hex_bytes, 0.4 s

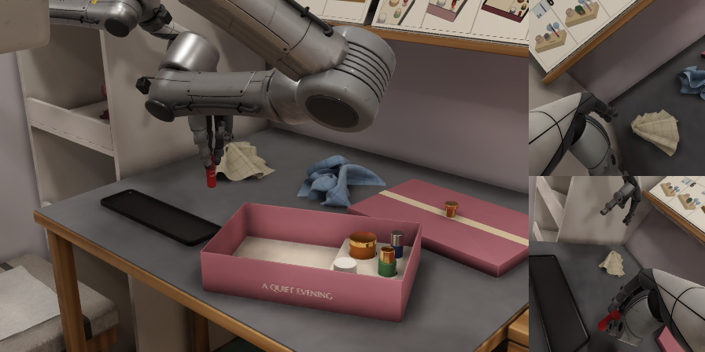R -112 443 1207, 1 100 0, 24 0 97, 8, tips 16 37 134, 25 64 136, 6 60 135, -11 45 61. L -181 375 1514, 0 100 0, -68 0 -74, 104, tips 9 10 133, 26 -112 135, 6 -113 135, -11 -44 71. Base. Camera 595, -1 37 93, 100 3 0

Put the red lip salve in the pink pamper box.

3E458B7FE801813637FFF8008008008008008008008008008008187F88058017FF800800800000800800800800800800800800800800800800800800800
